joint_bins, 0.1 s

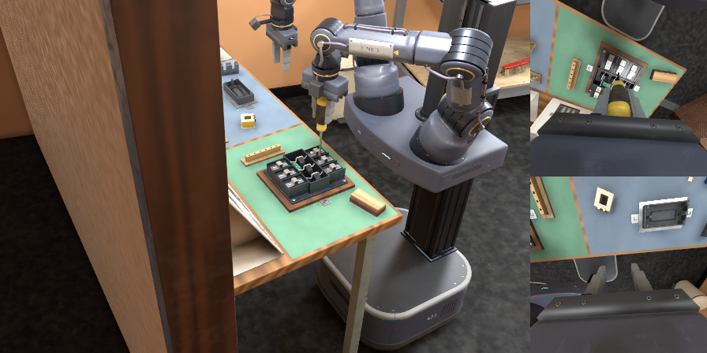R joints -46 -3 -48 114 -24 69 7, 339 -290 1028, 0 0 -100, 0 -100 0, 45. L joints 5 32 52 92 -39 85 -104, 417 57 1064, 0 0 -100, -34 94 0, 29. Torso joints 500. Base. Camera 1146 1092 1915, -36 -67 -64, -88 48 0

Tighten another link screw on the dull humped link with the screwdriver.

128 128 128 128 128 128 128 105 125 126 122 128 131 126 166 1 128 128 128 128
